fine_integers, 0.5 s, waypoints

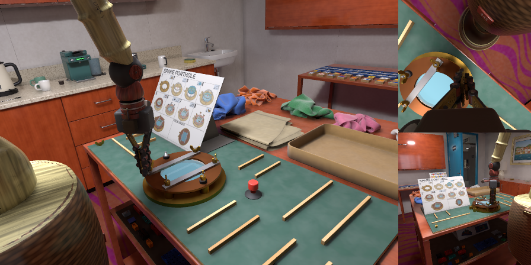R 369 65 97, 0 0 -100, -69 72 0, 0. Base. Camera 109 -586 487, 53 75 -40, 79 -61 -8
36906,6514,9701,11669,-29163,17,0,0,0,0

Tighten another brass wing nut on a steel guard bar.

37079,9932,9728,16295,-26892,-23,0,-13,-3,1
